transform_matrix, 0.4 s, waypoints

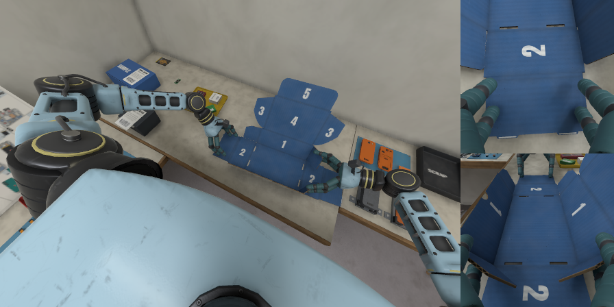R 429 -142 66, -7 88 -47, 100 7 0, 112, tips 19 -76 125, 19 72 127, -19 74 126, -19 -74 126. L 398 207 26, 1 -57 -82, -100 -1 0, 90, tips 19 53 131, 19 -53 131, -19 -54 131, -19 55 131. Base. Head 29 63. Camera 104 28 600, 40 22 -89, 48 -88 0
right matrix: -0.035 0.997 -0.066 0.429 0.468 0.075 0.881 -0.142 0.883 0.000 -0.469 0.066; gripper: 0.112; thumb: 0.019 -0.076 0.125; index: 0.019 0.072 0.127; middle: -0.019 0.074 0.126; ring: -0.019 -0.074 0.126
left matrix: 0.010 -1.000 0.008 0.398 -0.822 -0.013 -0.569 0.207 0.569 -0.001 -0.822 0.026; gripper: 0.090; thumb: 0.019 0.053 0.131; index: 0.019 -0.053 0.131; middle: -0.019 -0.054 0.131; ring: -0.019 0.055 0.131
base: 0.000 0.000 0.000
head: 0.499 1.098

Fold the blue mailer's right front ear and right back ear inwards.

right matrix: -0.034 0.997 -0.067 0.430 0.467 0.075 0.881 -0.140 0.883 -0.001 -0.469 0.069; thumb: 0.019 -0.070 0.128; index: 0.019 0.066 0.130; middle: -0.019 0.066 0.130; ring: -0.019 -0.066 0.130
left matrix: -0.001 -1.000 -0.002 0.398 -0.818 0.001 -0.576 0.205 0.576 0.001 -0.818 0.016; middle: -0.019 -0.036 0.132; ring: -0.019 0.031 0.133
base: 0.000 0.000 0.001
